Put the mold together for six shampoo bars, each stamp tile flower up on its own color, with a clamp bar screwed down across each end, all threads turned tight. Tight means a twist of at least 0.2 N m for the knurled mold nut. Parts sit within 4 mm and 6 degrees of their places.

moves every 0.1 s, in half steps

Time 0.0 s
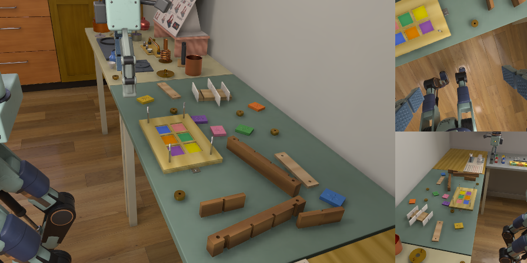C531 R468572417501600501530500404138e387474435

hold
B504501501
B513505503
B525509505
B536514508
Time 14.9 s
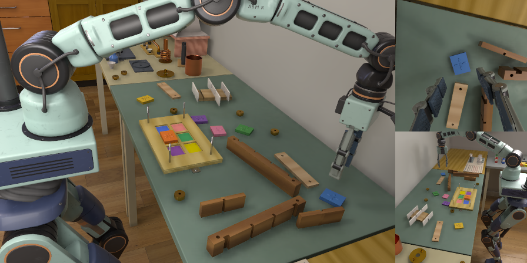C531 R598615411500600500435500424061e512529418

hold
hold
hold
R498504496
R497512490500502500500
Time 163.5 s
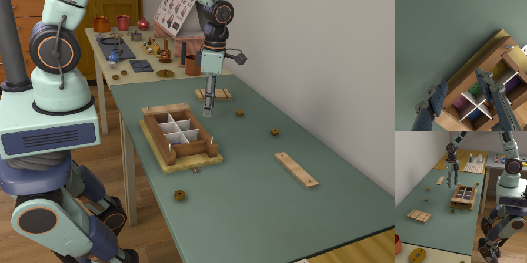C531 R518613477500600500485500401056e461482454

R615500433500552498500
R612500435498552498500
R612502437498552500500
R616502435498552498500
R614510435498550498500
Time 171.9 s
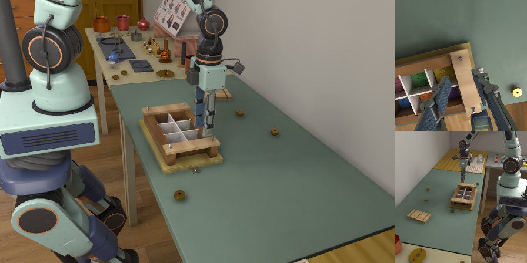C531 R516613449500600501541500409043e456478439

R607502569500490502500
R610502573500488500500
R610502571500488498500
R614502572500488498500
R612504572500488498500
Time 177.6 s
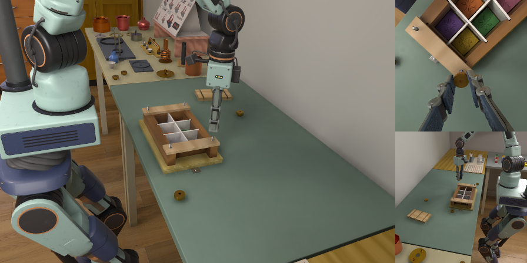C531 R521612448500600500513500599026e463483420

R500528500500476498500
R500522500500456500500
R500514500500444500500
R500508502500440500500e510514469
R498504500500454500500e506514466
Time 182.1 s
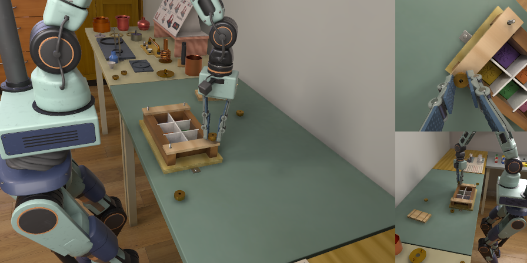C531 R521620449500600501402500522024e464484453

R498502496498610500500
R498502496498610502500e501506526
R498502496498610502500
R498502496498604500500
R498502496498578500500
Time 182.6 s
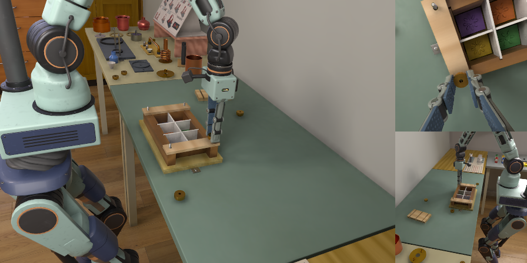C531 R521620449501600501468499595024e464485461

R498502496498550502500
R498502496498524502500
hold
hold
R498502496498498500512
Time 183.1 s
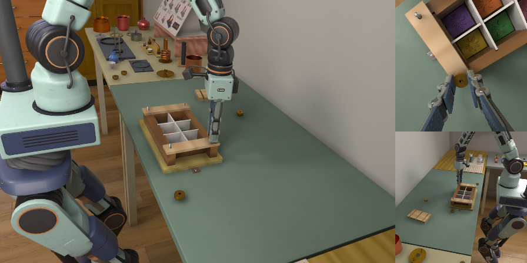C531 R521620449501600501491499600024e464486463

hold
hold
hold
R500500500500496502500
R500500500500476502500
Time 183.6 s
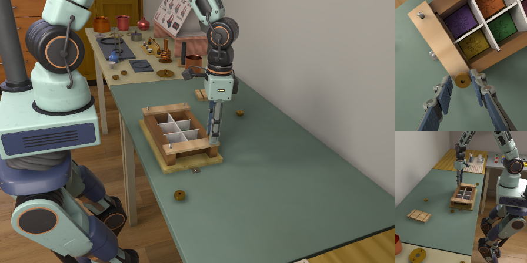C531 R521620448500600500487500599036e464486463

R500500500500452500500
R500500500502424500500
R500500500502402500500
R502500500500392500500
R500500502500392500500
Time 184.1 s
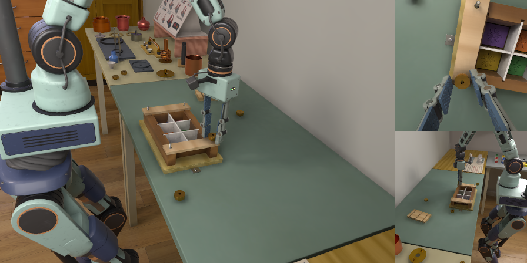C531 R521620448500600500419500559036e464484457

R500500502502388500500
R500500500502388502500
R500500500500392502500
R500500502500390500500
R500500500502388500500
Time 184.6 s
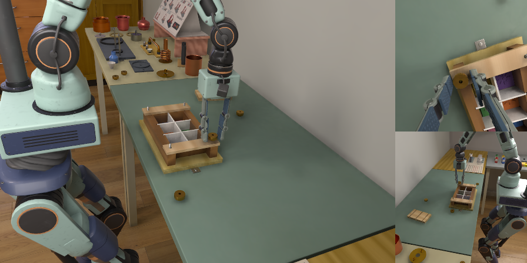C531 R521620448500600500405500468036e465483450

R500500500502392500500
R500500500502390500500
R500500502500390500500
R500500500500392500500
R500500500500392502500
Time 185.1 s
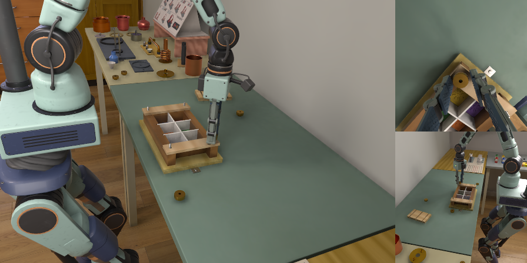C531 R521620448500600500488500401036e466483443

R500500500500392502500
R500500502502388500500
R500500500502390500500
R500500500500390500500
R502500502500392500500
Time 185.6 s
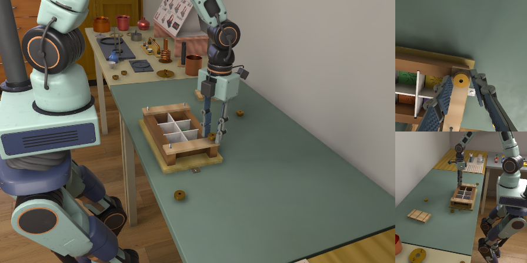C531 R521620449500600499580499440036e466483436

R500500502500392500500e504504464
R500500500502388500500
R500500498502392500500
R502500500500394500500
R500500502500390500500
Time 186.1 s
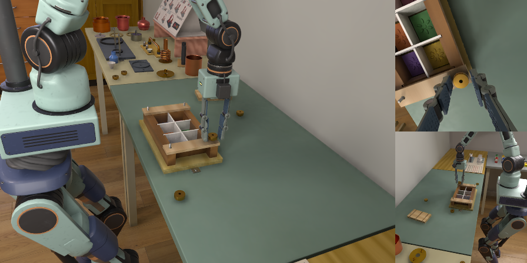C531 R521620449501600500592499538036e467484427

R500500502500390500500
R500500500500392500500
R500500500500390500500
R500502500502392500500
R500500500502410500500
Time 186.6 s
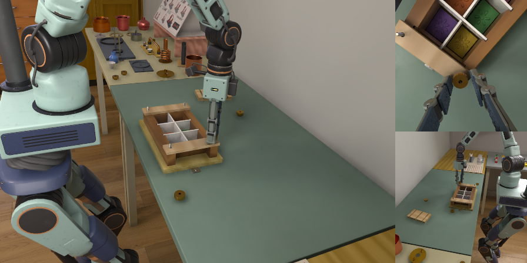C531 R521620449500600501516499599036e468487417

R500500500500430500500
R500500502500460500500
R500500502500486500500
hold
R500500500
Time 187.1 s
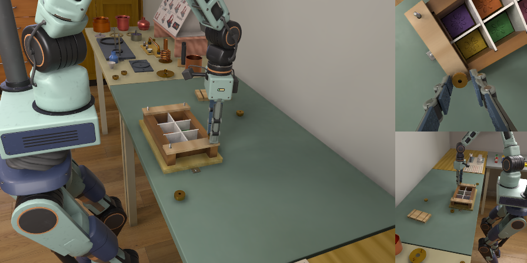C531 R521620449500600500490500600036e469489414

R500500500500502500463
hold
R500500500500500500500
hold
hold
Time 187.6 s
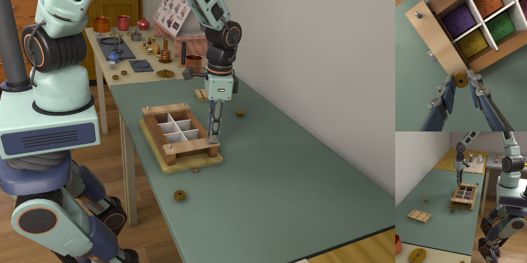C531 R521620448500600500491500600024e469489414

hold
R500500504502504500500
R500500504502522500500
R500500504500548500500
R500500504500578500500
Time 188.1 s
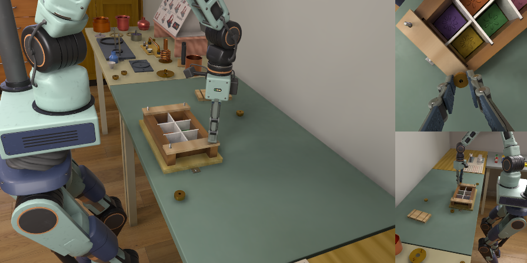C531 R521620448500600500509500600024e469488416

R500500504500598500500
R500500502500608500500
R500500502500612500500
R500502502500610500500
R500502502500612500500
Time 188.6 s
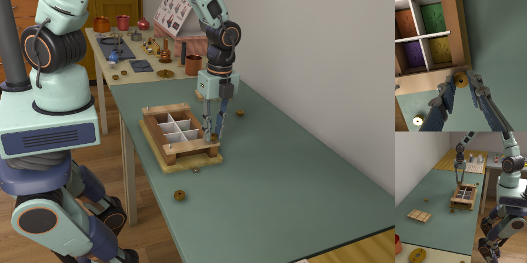C531 R521620448501600500592499538024e467485425

R500502502500610500500
R500502502498608500500
R500502502498610500500
R500502502500610500500
R500502502500610500500
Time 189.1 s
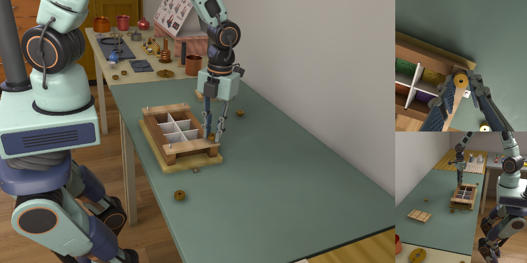C531 R521620448500600500580500440024e467483434

R500502502500612500500
R500502502500610500500
R500502500498610500500
R500502500498610500500
R500502500500610500500
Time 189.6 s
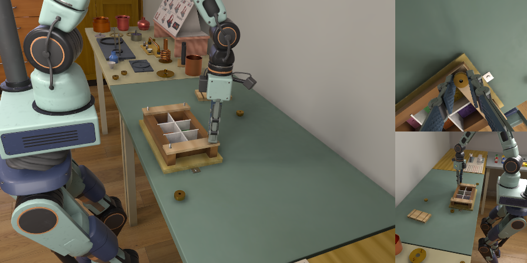C531 R521620449500600500500500400024e466483442

R500502500500612500500
R500502500498610500500e498500520
R500502500498612500500
R500502500498608500500
R500502500498608500500
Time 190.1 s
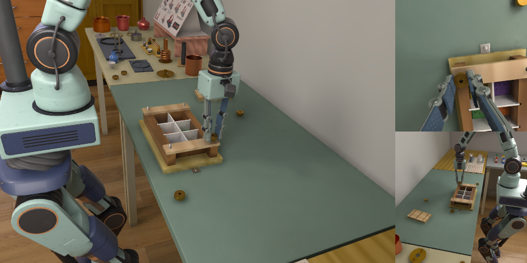C531 R521620449500600501409500459024e465483448

R500502500498612500500
R500502500498612500500
R498502498498608500500
R498502498498608500500
R498502498498610500500
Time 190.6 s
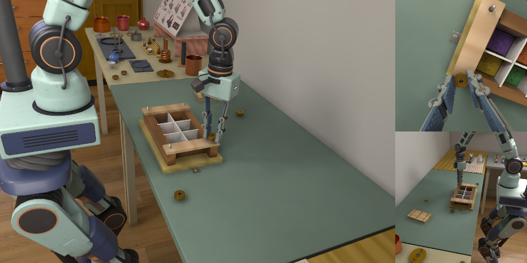C531 R521621449500600501418499558024e465484456

R498502498498608500500
R498502498498608500500
R498500498498592500500
R498500498498572500500
R498500498498540500500
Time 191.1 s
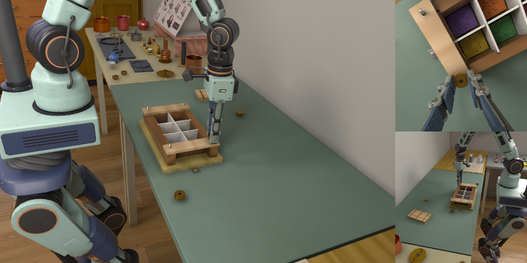C531 R521621449500600501484499599024e464486464

R498500498498514500500
hold
hold
R498500498498498502512
hold
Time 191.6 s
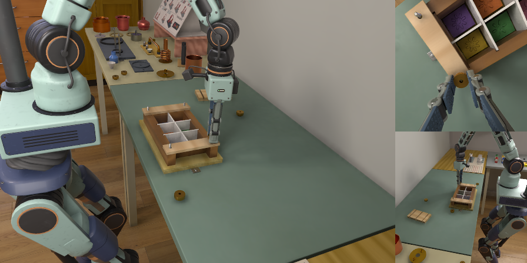C531 R521621449500600501491499600025e464486464

hold
hold
R502500502500488500500
R502500502500466500500
R500500500502436500500
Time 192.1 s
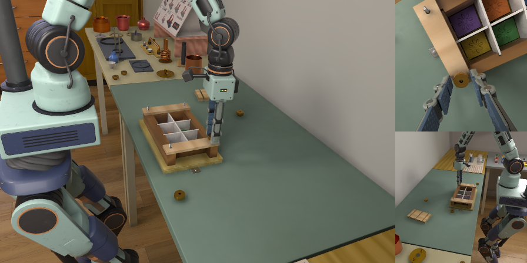C531 R521621449500600500473500596036e464486464

R500502500502410500500
R500500498500396500500
R500500500500390500500
R500500500502392500500
R500500500502392502500
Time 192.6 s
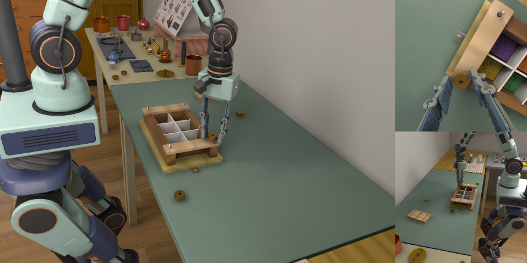C531 R521621449500600500408500539036e465484456

R500500500500392500500
R500500502500392500500
R500500500502390500500
R500500500502388502500e504498464
R500500500500392502500
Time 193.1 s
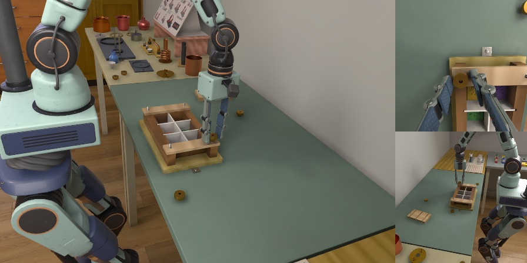C531 R521621449499600500426499433036e466483447

R500500500500392500500
R500500502502390500500
R500500500502392500500
R500500500502392500500
R500500500500390500500
